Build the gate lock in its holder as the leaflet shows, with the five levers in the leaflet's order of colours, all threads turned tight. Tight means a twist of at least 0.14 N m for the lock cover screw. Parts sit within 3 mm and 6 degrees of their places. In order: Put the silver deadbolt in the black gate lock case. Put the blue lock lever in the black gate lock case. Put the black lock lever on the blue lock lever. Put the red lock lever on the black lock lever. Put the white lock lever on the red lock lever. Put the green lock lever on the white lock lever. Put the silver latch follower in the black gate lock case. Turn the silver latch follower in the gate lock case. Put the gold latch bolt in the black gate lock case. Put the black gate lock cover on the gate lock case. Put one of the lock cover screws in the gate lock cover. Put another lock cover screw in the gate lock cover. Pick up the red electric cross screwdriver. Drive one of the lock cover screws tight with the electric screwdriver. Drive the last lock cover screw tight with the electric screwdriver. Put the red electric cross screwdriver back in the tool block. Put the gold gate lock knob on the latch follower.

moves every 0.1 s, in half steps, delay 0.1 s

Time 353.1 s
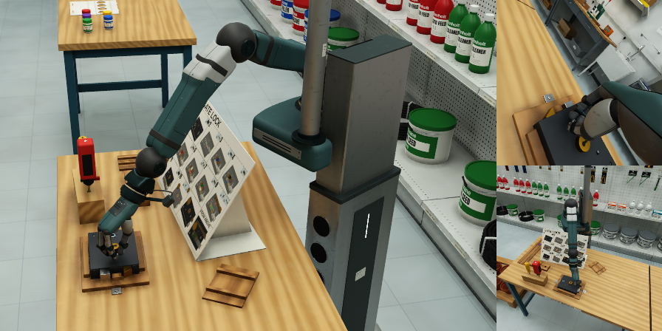C529 R429752597497600500424498435005t515535625i524555626m507553625e499638658

Rt500499500
Rt500499500i500501500
R499500498t500498500
hold
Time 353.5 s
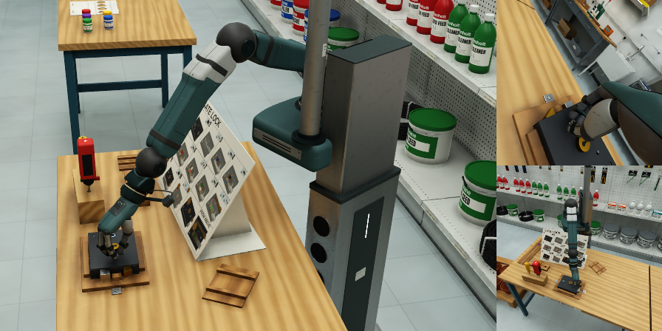C529 R429752597497600500424498435006t515533625i524555626m507553625e499638658

R501502497t500499500
hold
R502502499
R504502500
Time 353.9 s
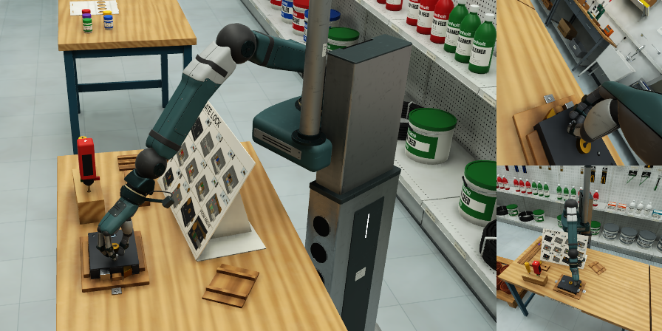C529 R429752596497600500424498435007t515532625i524556626m507553625e499638657

hold
R503502503
R502502504
R500500504
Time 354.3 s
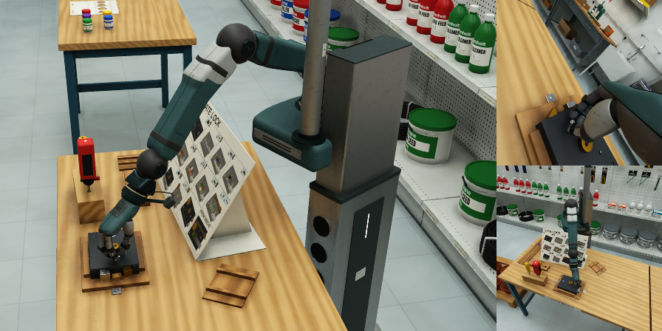C529 R429753597497600500424498435007t515532625i524556626m507553625e499638657

R498500505
R497500503
R496500502
R496500500
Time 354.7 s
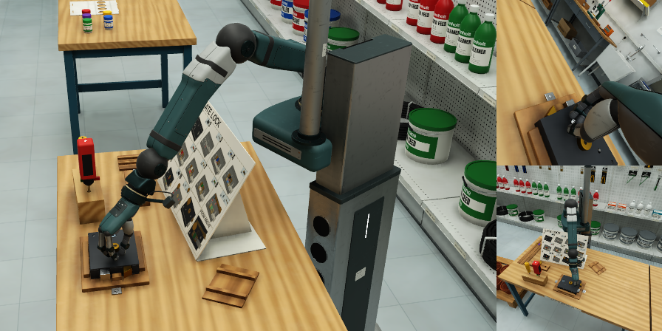C529 R429753597497600500424498435007t515532625i524556626m507553625e499638658

R497500497
R497500497
R498500496
R501500497
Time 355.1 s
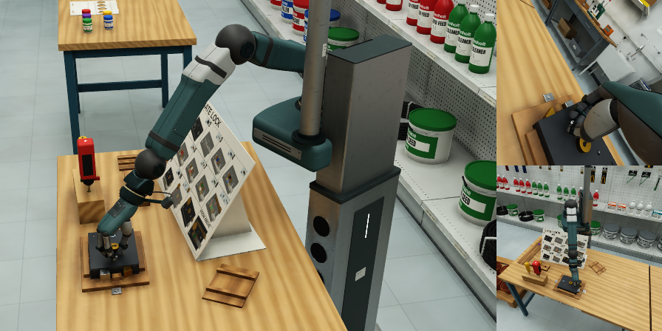C529 R428753597497600500424498435007t515532625i524556626m507553625e498639657

R503500497
R506500498
hold
R504498500
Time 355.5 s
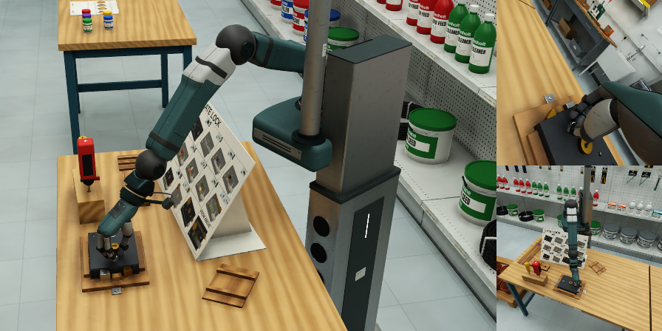C529 R429753596497600500424498435007t515532625i524556626m507553625e498639657

R503498503
R502500504
hold
R499500503
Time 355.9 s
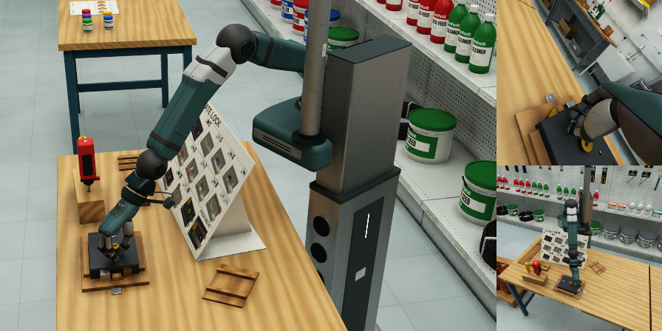C529 R429753597497600500424498435007t515532625i524556626m507553625e499639657

R498498501
R498498501
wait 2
Rt500501500i500504500m500507500
R500496500
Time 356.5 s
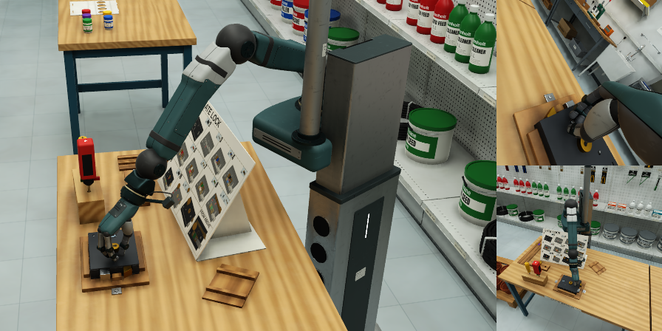C529 R429753597497600500424498435007t515532625i524556626m507553625e498639657

R500492500
R500486500
R500474500
R500464500
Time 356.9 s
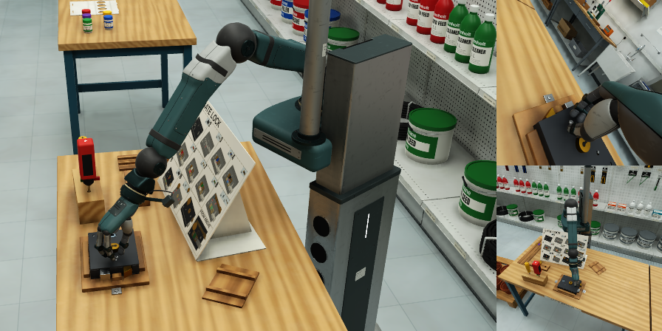C529 R429752597497600500424498435012t515533624i524559626m507560625e499638658

R503466501
R501472502
R501484502
R500494500
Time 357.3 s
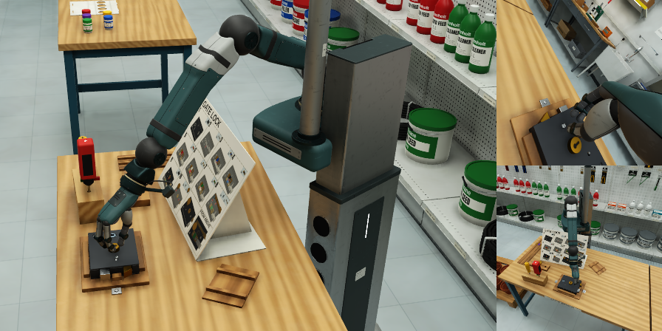C529 R429745597497600500424498435012t515533624i524560626m507560625e501633659

hold
hold
R507494517500502500500i500501500
R516484537
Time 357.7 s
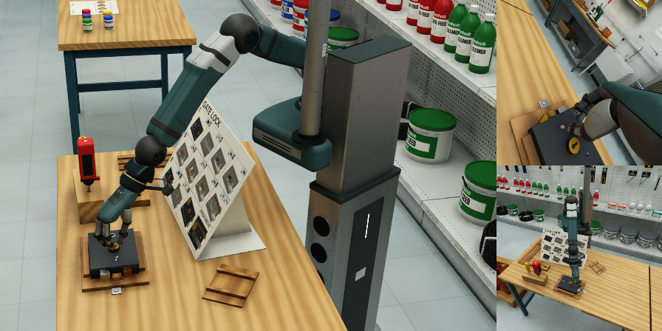C529 R429744597497600500424498435012t515533624i524560626m507560625e501633659

R530470565500506500500
R545460590500508500500
R555454603500510500500
R561452607500510500500
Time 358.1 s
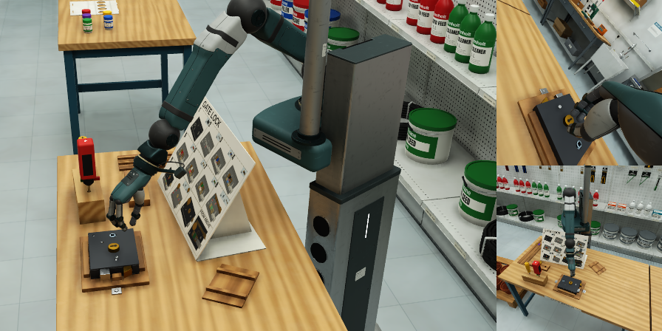C529 R438736615496600500420497440012t515533625i524560626m507560625e507617669

R563452608501510497500
R565452607501512497500
R567452606501512497500
R565452607502512499500
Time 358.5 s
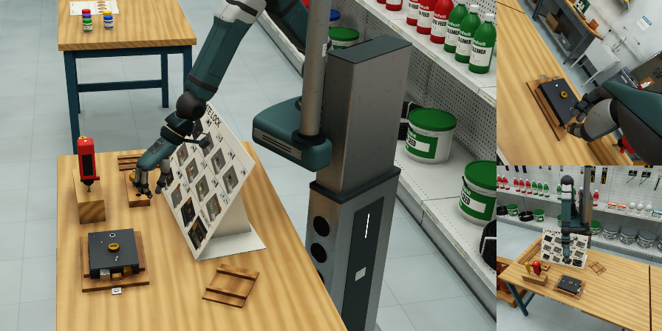C529 R450727634497600499416497446012t515533625i524560626m507560625e516606679

R553456614502518499500
R535462622501524497500
R507474629501530497500
R484486631501534497500
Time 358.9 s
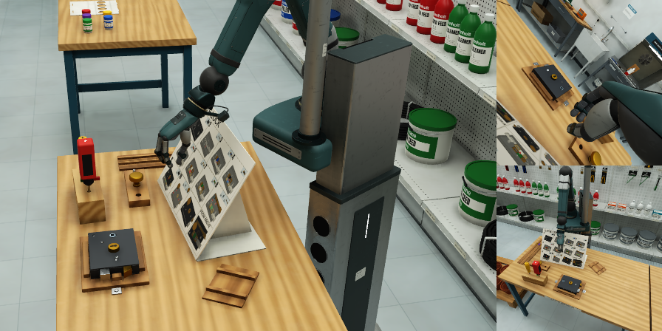C529 R460719658497600499409497458012t515533625i524560626m507560625e530595692

R464498630501536497500
R451510630502536499500
R437526623500534500500
R427542614500530500500
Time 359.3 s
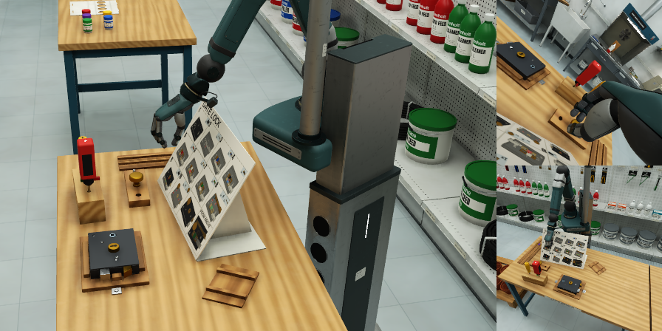C529 R453719683498600500402498483012t515533625i524560626m507560625e531593700

R417554601502526499500
R412562590501522502500
R414566583501518502500
R421562575501516502500
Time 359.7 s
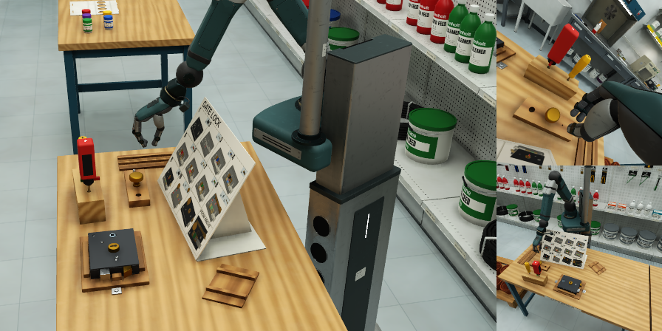C529 R436731702498600499400498501012t515533625i524560626m507560625e513602705

R441548560501512502500
R463530540501508502500
R482514523
hold
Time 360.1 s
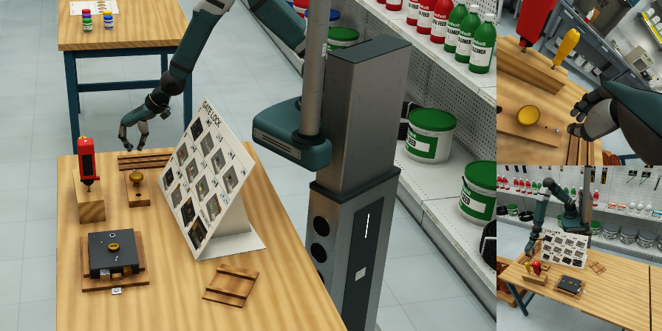C529 R424740712498600500400498508012t515533625i524560626m507560625e500612711

hold
hold
R500514500
R498528501
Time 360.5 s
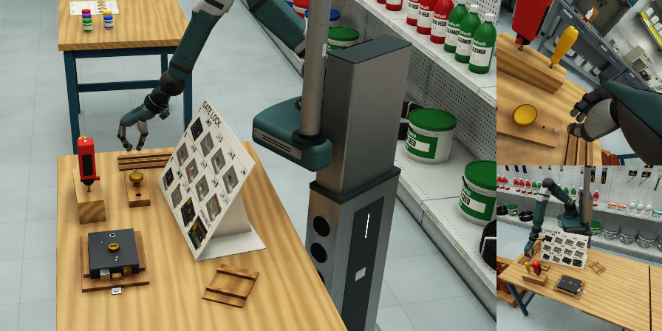C529 R424740713498600500400498508012t515533625i524560626m507560625e500612711

R498550501
R498566501
R498568501
R498558501
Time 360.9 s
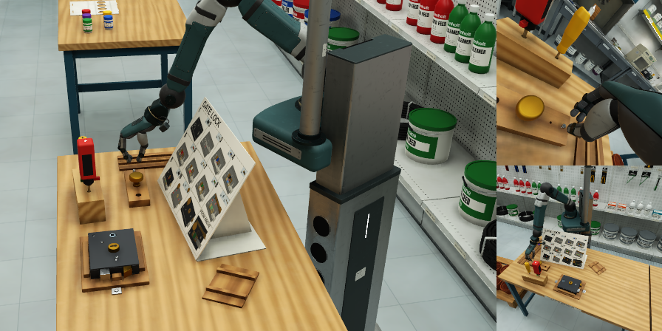C529 R424751713498600500400498508012t515533625i524560626m507560625e494619711

R500540500
R502522499
R500508500
hold
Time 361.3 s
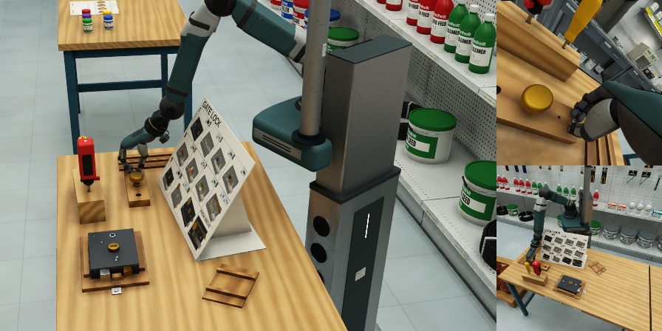C529 R424759713498600500400498508012t515533624i524560626m507560625e489626712

Rt501500500
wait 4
R503502501
hold
R500502500t501500500
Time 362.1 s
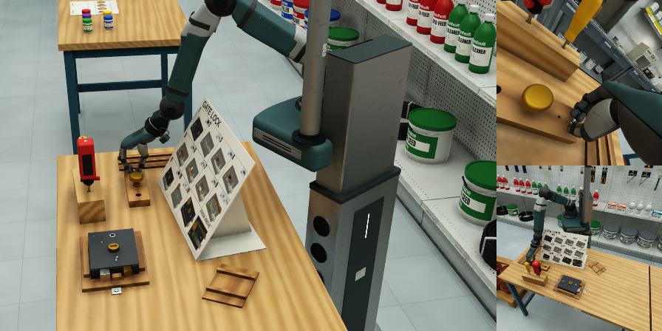C529 R424759713498600500400498508012t515534624i524560626m507560625e489626712

hold
Rt501505500i500494500m500495500
Rt500505500
Ri500493499
Rt500506500i500493499m500495500
Rm500495500
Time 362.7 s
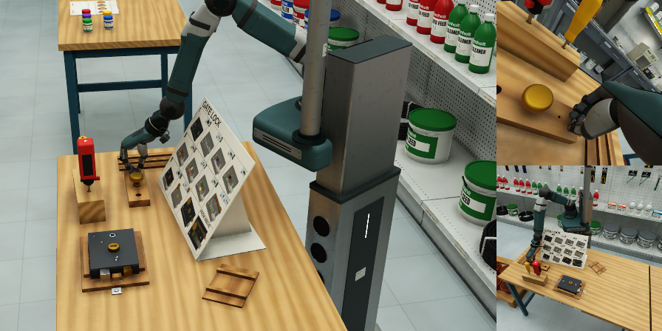C529 R424759713498600500400498508004t515536625i524555626m507556625e489626712

Rt500502499i500499500m499500500
Rt500503498m499501499
hold
Rt501505499i499498499m500498499
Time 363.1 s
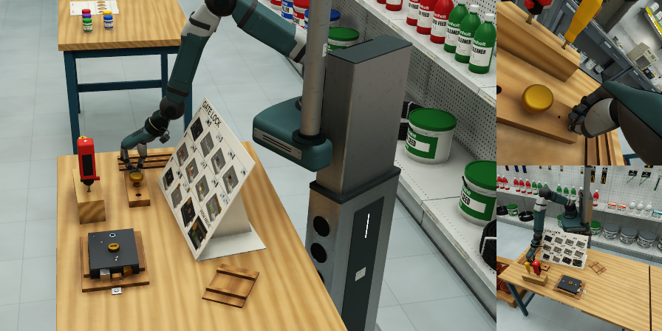C529 R424759713498600500400498508002t515537625i524553626m506554625e489626712

Ri499497499m500498500
R501496502
R501492502
hold
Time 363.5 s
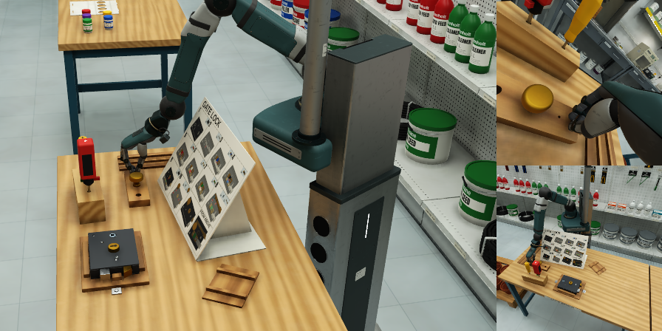C529 R424758713498600500400498508000t515538625i524553626m506554625e489625712

hold
hold
R500494500
R500486500
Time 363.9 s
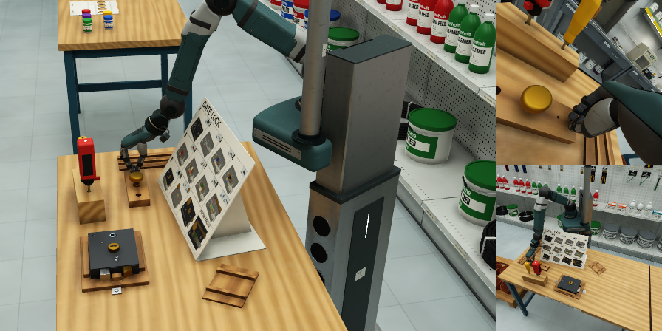C529 R424758713498600500400498508000t515538625i524553626m506554625e489625712

R500476500
R500470500
R500472500
R500478500
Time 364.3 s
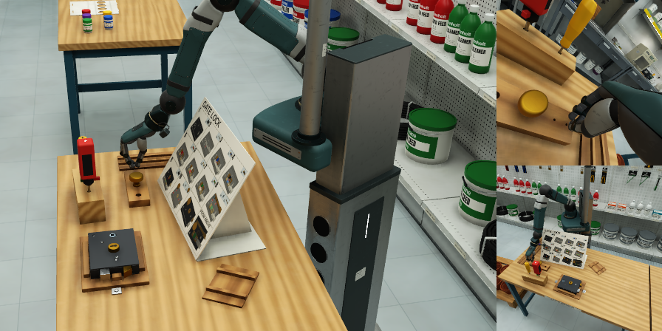C529 R424753713498600500400498508000t515538625i524553626m506554625e492622712

R500488500
R500496500
hold
hold
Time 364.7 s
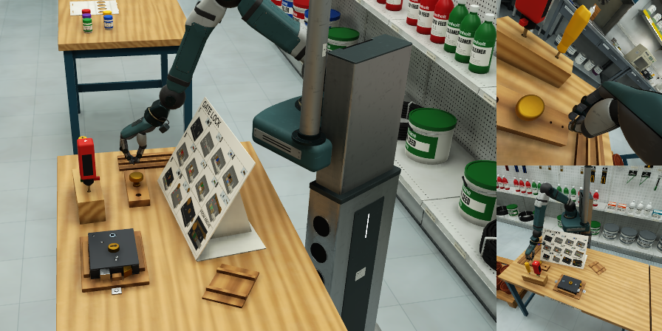C529 R424750713498600500400498508000t515538625i524553626m506554625e493619711

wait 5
R510490493500498500500
R523476483500496500500
R544454470500494500500
R560436461500492500500
